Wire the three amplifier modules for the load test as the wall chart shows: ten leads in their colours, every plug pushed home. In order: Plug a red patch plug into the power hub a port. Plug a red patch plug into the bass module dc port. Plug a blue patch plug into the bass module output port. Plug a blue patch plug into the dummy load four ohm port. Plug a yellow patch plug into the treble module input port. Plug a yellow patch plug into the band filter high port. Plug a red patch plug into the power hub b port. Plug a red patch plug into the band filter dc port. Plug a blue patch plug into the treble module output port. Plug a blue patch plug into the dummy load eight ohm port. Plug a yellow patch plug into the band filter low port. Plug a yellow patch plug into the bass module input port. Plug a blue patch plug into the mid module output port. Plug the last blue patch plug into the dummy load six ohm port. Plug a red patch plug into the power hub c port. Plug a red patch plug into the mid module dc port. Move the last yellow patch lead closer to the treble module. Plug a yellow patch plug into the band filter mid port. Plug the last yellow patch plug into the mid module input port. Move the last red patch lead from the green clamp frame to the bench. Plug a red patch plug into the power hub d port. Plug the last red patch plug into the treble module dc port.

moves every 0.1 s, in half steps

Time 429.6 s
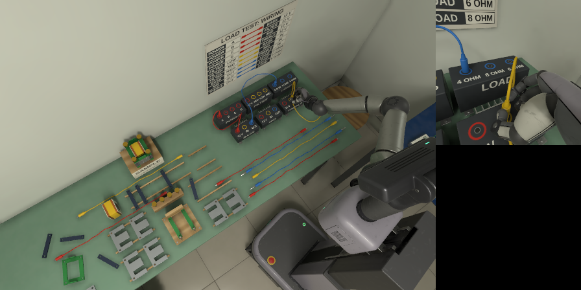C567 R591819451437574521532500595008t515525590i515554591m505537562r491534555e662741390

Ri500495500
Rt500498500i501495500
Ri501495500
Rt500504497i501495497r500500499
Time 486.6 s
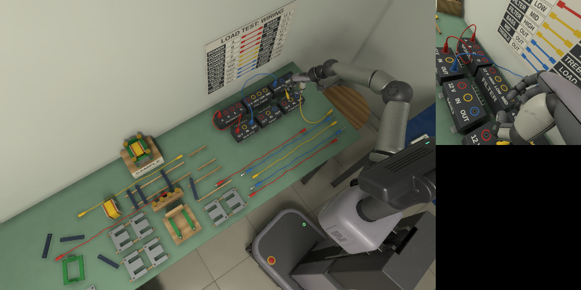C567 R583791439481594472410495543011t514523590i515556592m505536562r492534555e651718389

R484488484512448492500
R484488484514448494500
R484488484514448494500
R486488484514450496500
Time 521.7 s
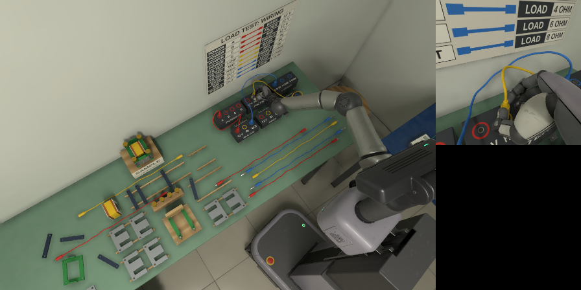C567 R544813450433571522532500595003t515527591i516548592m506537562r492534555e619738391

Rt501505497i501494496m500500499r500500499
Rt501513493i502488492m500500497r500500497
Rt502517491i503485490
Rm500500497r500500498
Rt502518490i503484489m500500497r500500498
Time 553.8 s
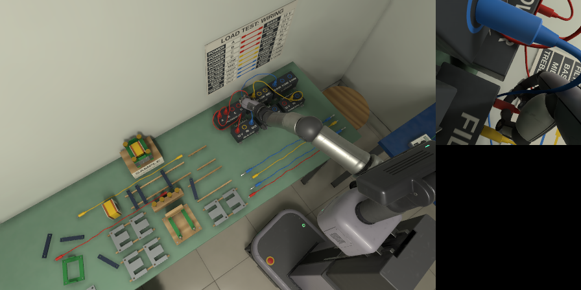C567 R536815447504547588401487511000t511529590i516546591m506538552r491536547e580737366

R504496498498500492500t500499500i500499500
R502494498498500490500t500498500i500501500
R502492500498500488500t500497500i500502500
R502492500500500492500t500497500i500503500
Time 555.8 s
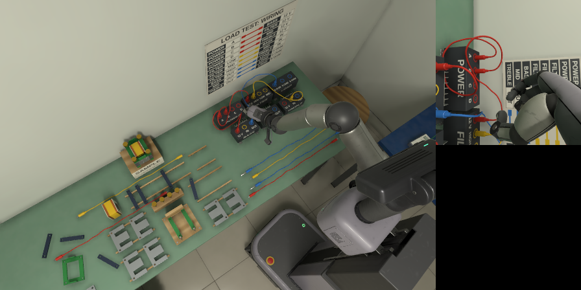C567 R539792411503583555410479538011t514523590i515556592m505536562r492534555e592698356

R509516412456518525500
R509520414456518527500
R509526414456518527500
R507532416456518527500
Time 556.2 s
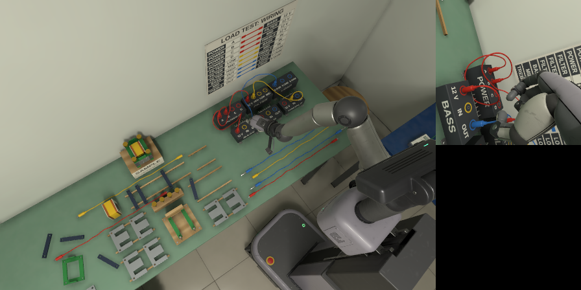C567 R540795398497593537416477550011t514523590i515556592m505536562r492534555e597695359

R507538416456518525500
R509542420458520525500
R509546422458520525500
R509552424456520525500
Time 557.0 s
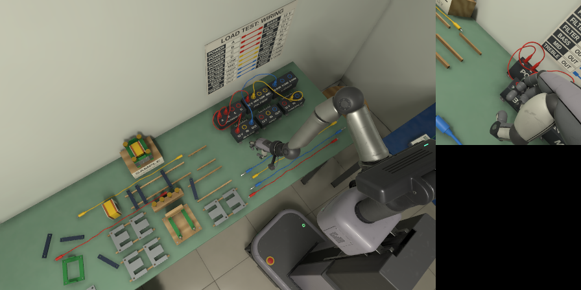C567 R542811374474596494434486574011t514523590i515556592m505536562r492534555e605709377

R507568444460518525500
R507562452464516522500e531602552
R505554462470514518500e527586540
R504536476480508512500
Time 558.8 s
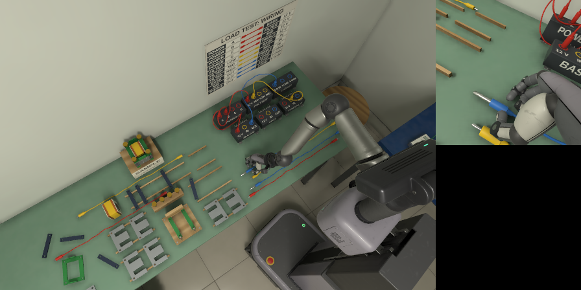C567 R538831361468586461445517582011t514523590i515556592m505536562r492534555e603732385

R494516502
R492508510
R490502514508500504500
R490502514516500510500
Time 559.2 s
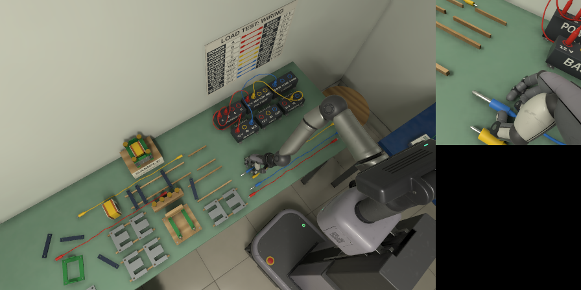C567 R537833362468586461445517582011t514523590i515556592m505536562r492534555e602733385

R492504510524500514500
R494508506526500518500
R498508502522500516500
R498506500516500512500
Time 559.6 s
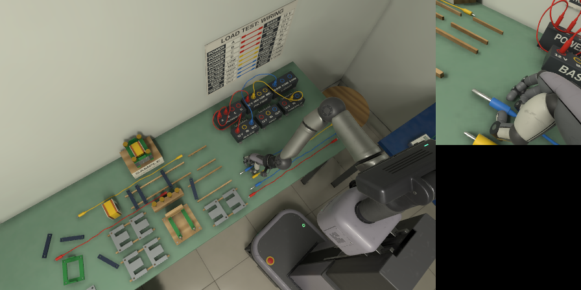C567 R536834364461587471444502583011t514523590i515556591m505536562r492534555e602738385

hold
hold
hold
Rt500504501i500496500
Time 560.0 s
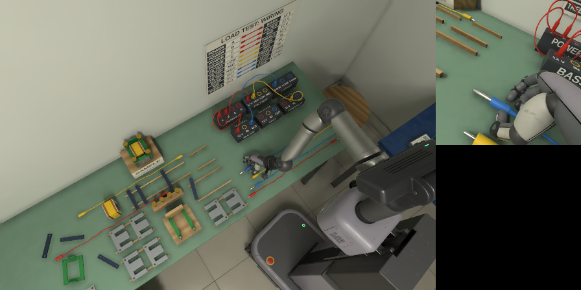C567 R536834364458587475444497583011t515523590i515556592m505536562r492534555e602739385

Ri500495500
R500504498t500504500i501495500
Ri500495500
Rt499502500i500495500
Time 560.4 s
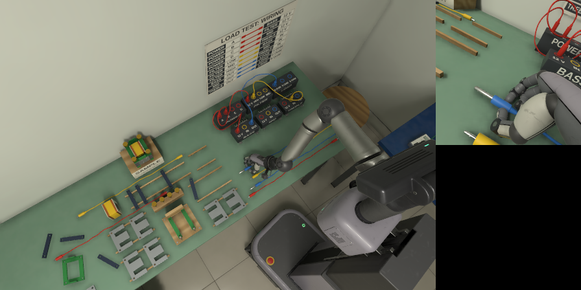C567 R536834364458587475444497583004t516527590i515550592m505536562r492534555e602739385

Rt499502500i500495500
Rt499498500i500499499
Rt500502499i501497498m500500499r500500499
Rt500506497i501494496m500500497r500500497
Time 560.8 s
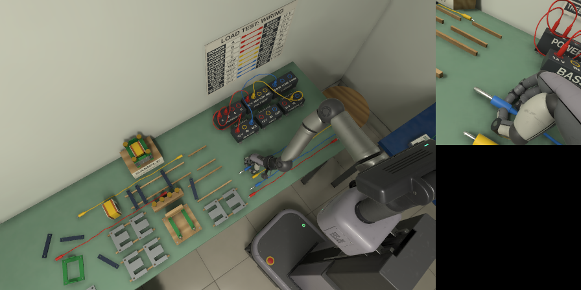C567 R536835364458587475444497583003t516527590i515548591m505536562r492534555e602739385

Rt500508497i502492496
R500500498t500509497i502492496m500500497r500500498
R500494498i501491496m500500497r500500498
R500484500r500500498
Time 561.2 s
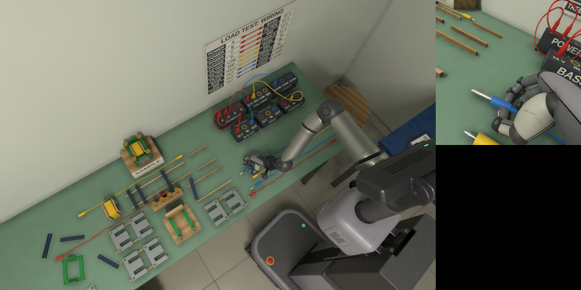C567 R536835364458587475444497583001t515528590i516547591m505536558r492534552e602739385

R502470504t500507497i501492496m500500497r500500498
R508456510t500505498i501495497r500500498
R514446518t500504499i501496498m500500498r500500498
R518442524i500496498m500501498r500501498
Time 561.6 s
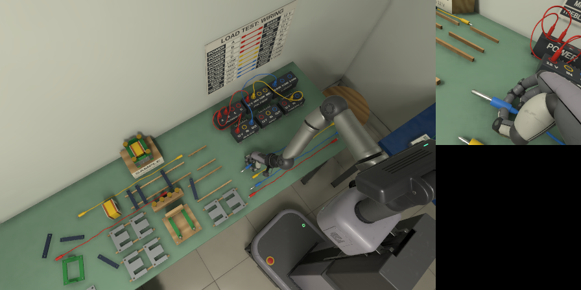C567 R537830365458587475444497583001t515528590i516546592m505537555r492534550e604734386

R514456520
hold
hold
hold
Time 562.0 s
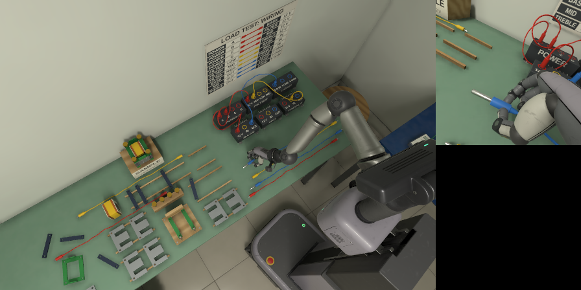C567 R539824368458587475444497583002t514527590i516547592m505537554r492535548e608729387

R500498498
hold
R502496500
R508486510506500494500
R516472522512498490500
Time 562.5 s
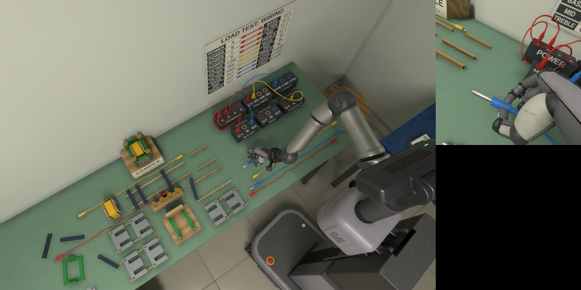C567 R539823368459588475444497583002t514527590i516547592m505537554r492535548e608728387

R526452538520496484500
R535440550526494478500e516410476
R543426561532492474500e515394462
R549420567536490470500
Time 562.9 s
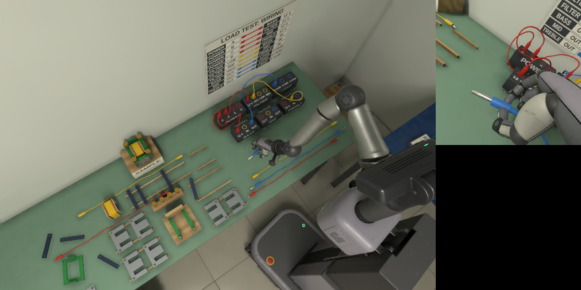C567 R545814377470595487441492580002t514527590i516547592m505537554r492535548e610716383

R553420573538490468500t501505497i501495497r500501499
R555422577538490466500t501506497i501494497
R557430581538490466500t501507496i501493496m500500499
R559436585538490466500t500508497
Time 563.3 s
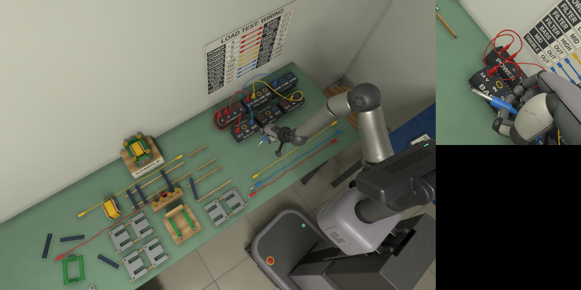C567 R554803390487599506434487574002t515528590i516546591m505538553r492536547e612699374

R561446587540490467500t500507497
R563456589540490467500t501508497
R565466593540492467500t501509496i502492495
R567474595540492465500i502491495
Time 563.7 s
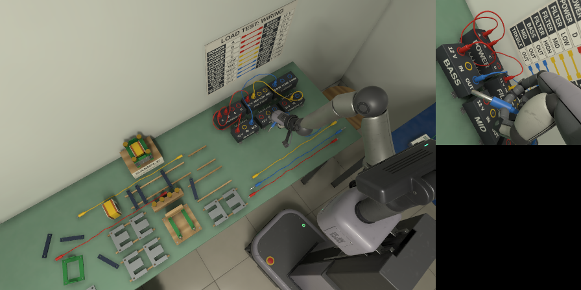C567 R564796405503597526428484568002t514528590i517546592m505537553r492536547e611691365

R569482597540490465500t501508496i501492495e488498490
R569488599540490465500t501509496e490508502
R571492599538490468500i500491495
R573496601538490468500
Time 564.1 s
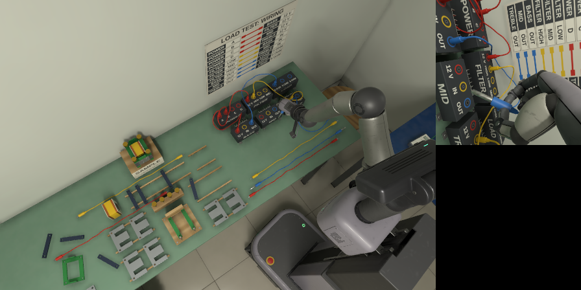C567 R574794419516589544422484561002t514528590i516546591m505537553r492536547e610692365

R573498601540490467500
R573498601540490465500
R573498601540490465500
R573498601540490465500t502508496i499493496
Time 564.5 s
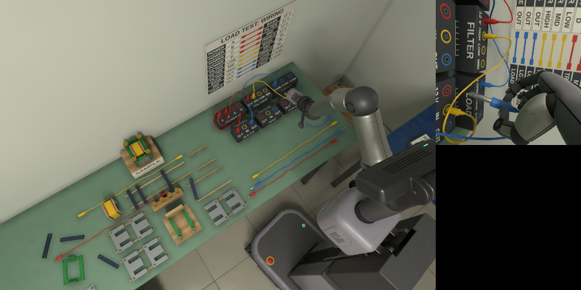C567 R587794438529571564416487553002t514528590i517546592m505537553r492536547e608696369

R573506601540490467500t502507497i499494497
R571516597538490470500t502508496i500493496
R559538581532492474500t502509495i502492495e495576552
R545558559524494480500
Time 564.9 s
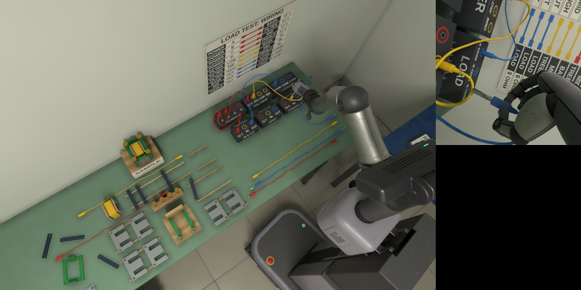C567 R598797454535553577412491546002t515528590i517546591m505537553r492536547e606706376

R526568534t501508496i501492496
R514566516508498494500t501507497i500493497
R506554504t501504498i500496498
R502542500i500496498
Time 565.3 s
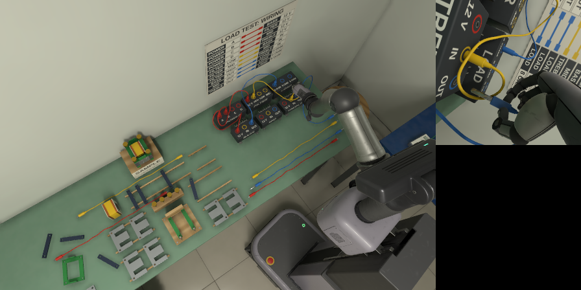C567 R600807458536548580411492545002t515527590i517546592m505537553r492536547e605717381

R500528498
Rm500500501
hold
hold
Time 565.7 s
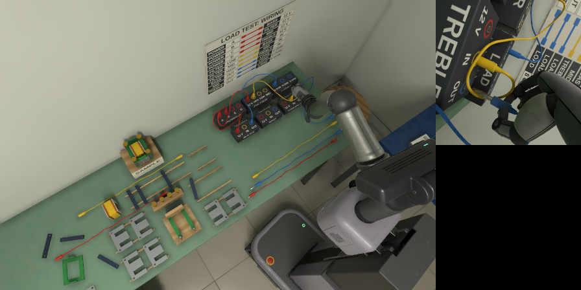C567 R600809458536548580411492545002t515527590i515546592m505537553r492536547e604720382

hold
R500480498
R500462498
R500442502
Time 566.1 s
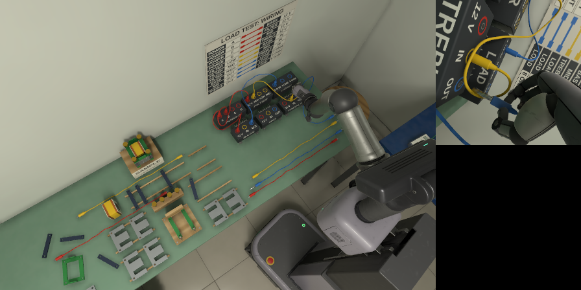C567 R600807458536548580411492545002t515527590i515546592m505537553r492536547e605719382

R502436504
R508444518
R518460528
R522476536
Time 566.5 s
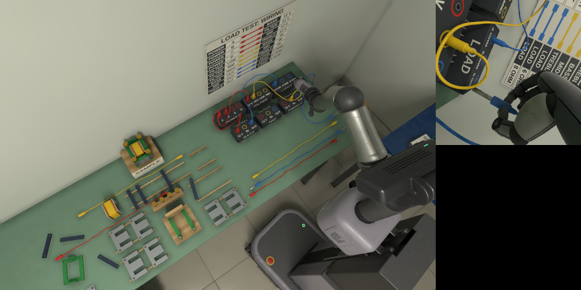C567 R602799461536548580411492545002t515527590i515546592m505537553r492536547e606713380

R524488536t500504499
R516494526
hold
hold
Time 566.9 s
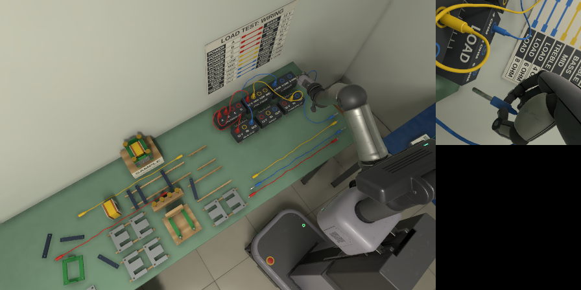C567 R604798465536548580411492545002t515527590i515546592m505537553r492536547e609713382

hold
hold
hold
hold
R496512494
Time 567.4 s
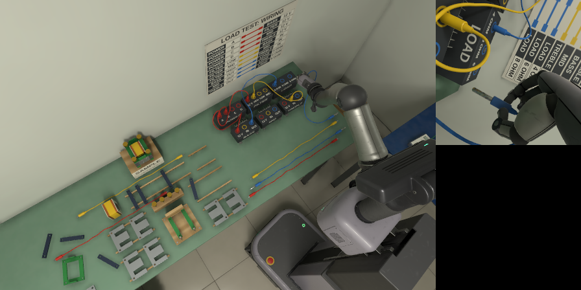C567 R604798465536548580411492545002t515527590i515546592m505537553r492536547e609713382

R492528490
R488544484
R486550480
R486546474
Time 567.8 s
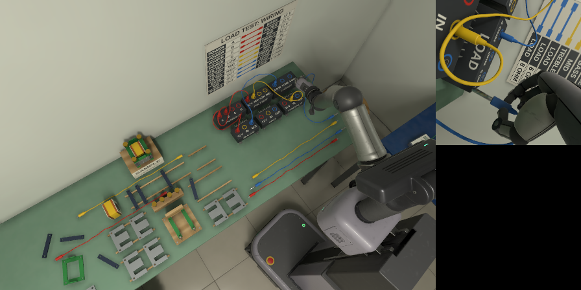C567 R603804463536548580411492545002t515527590i515546592m505537553r492536547e607717383

R486536468
R486524466e490512500
R488516468
R492508478t499504498i501496497
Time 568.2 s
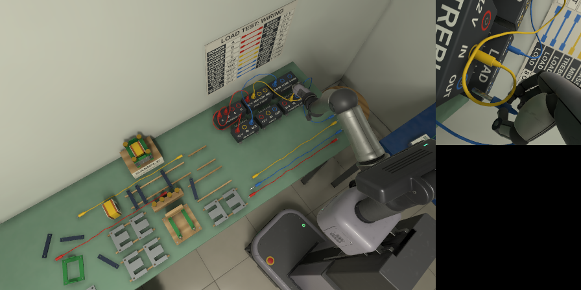C567 R601809459536548580411492545002t515527590i515546592m505537553r492536547e605720383

hold
hold
R498498496
hold
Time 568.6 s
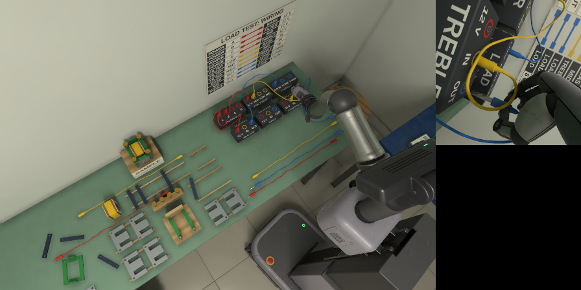C567 R600809458536548580411492545002t513527590i516546591m505537553r492536547e605720383

hold
R498500496504500502500
R498504496508500504500
R498508496
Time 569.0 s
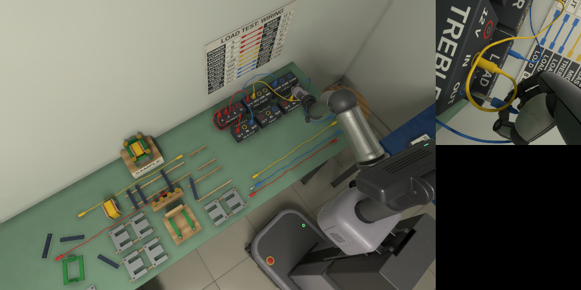C567 R600810457536547581411491545002t513527590i516546591m505537553r492536547e605721383

R498510498506500502500
R498512498t502505499
R500514498
R500516498
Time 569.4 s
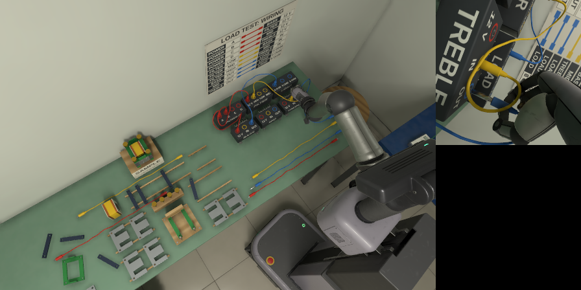C567 R600811457535545582411489544002t514527590i516546591m505537553r492536547e604724383

R500516498
R500510498
hold
hold
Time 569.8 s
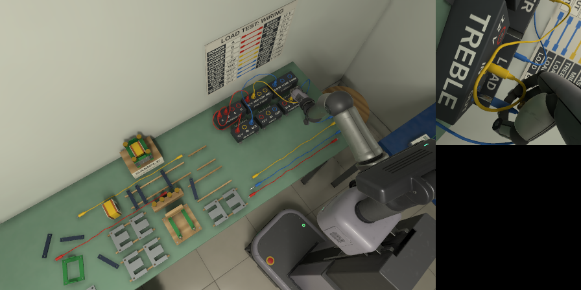C567 R600814457535545582411489544002t514527590i516546591m505537553r492536547e604726384

hold
R500498498502500502500t501506498i501494498r500500501
R500500498504500506500t501508496i501492496
R498506496504500510500t501509496
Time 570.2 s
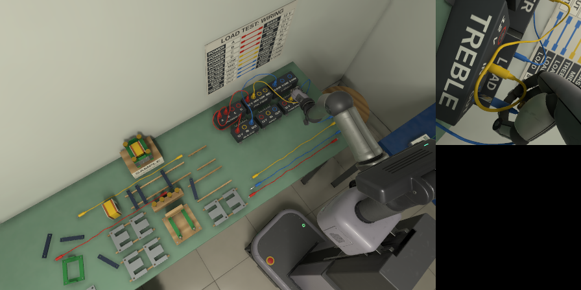C567 R600814457535545582411487544002t514528590i516546592m505537553r492536548e604726384

R496514494506500510500i502491495m500500499r500500499
R500518494506500510500
R504522494506500510500t503510496
R506524498504500510500t504512495i502489494
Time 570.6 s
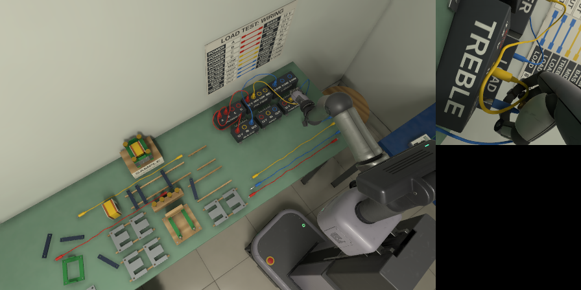C567 R600815457532544584412481544001t512528590i516546592m505537553r492536547e605729385

R506526504504500510500t504514493i502487492
R500524504504500510500t504515492i503485491
R496524502504500510500t505517491i504484489
R496526498504500510500t505518490i504483488
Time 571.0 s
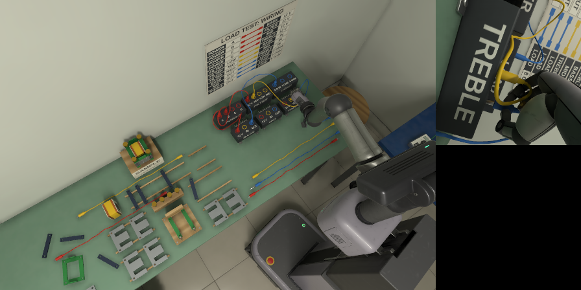C567 R600818457530544585413475543001t511529590i516546592m505537553r492536547e606733386

R498528494504500510500
R500532494t507518490
R504532494i504483488
R502526496
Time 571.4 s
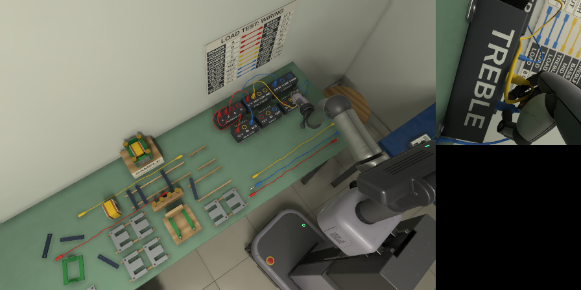C567 R600820457527543586415469543000t509530590i516546591m505537552r492536547e607736387

R502522498
hold
hold
hold
R500508498494500486500t507516491i503485489m500500501r500500501
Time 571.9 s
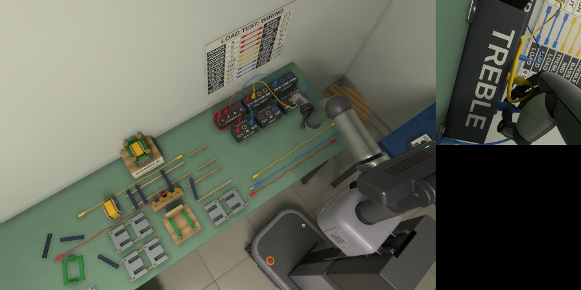C567 R600820457527544586415468543000t509530590i516546591m505537552r492536547e607736387

R500498498490500476500t506508496i501493495m500499504r500499504
R500494498486500468500t504499500i499504499m500499508r500499504
R500494498486500466500t504496501i499508501r500498506
R498494500490500474500t504496501i499508501m500500505r500499506
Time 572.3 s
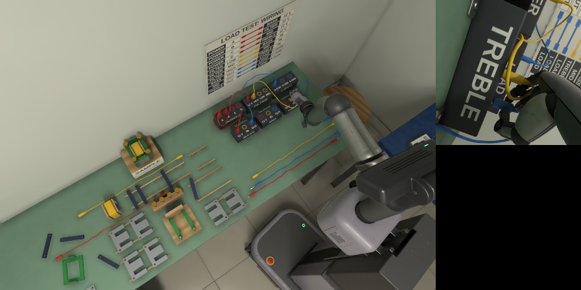C567 R600819457533546583412484544005t513527590i515552592m506536560r492534553e605732386

R498494498t503496500i499506500m500500503
R498492498t502498500m499501504r500500502
R500490498t500500499i500501500
Rt499501500i500498500
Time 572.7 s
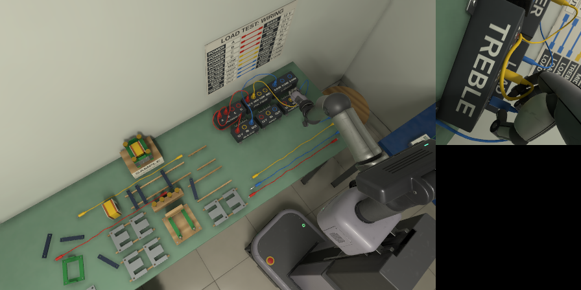C567 R600818457535546582411488545010t515525590i514556592m505537564r492534556e604730385

R500494498
Rm500500499
hold
Rt500503500i500496500
Ri500495500
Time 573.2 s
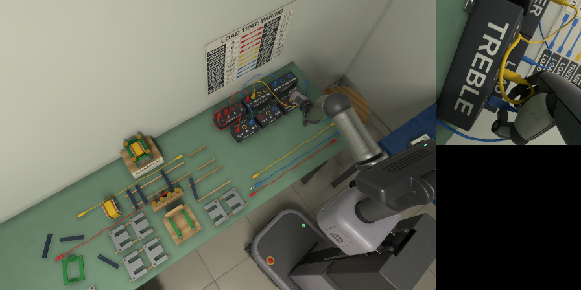C567 R600818457535545582411489545007t514526590i515554592m505537563r492534556e604729385

Rt500503500
Rt500498500i500495500
Ri500495500
Ri500497500
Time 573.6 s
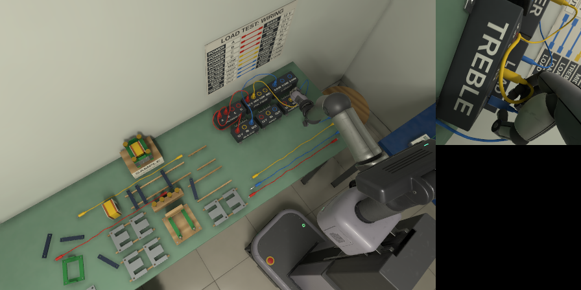C567 R600818457535545582411489545005t514525591i515548592m505537563r492534556e604729385

Rt501506497i501494496m500500498r500500499
Rt501512494i502490493m500500497r500500497
Rt501508497i501494496
R500498496t501508497i501493496m500500497r500500497
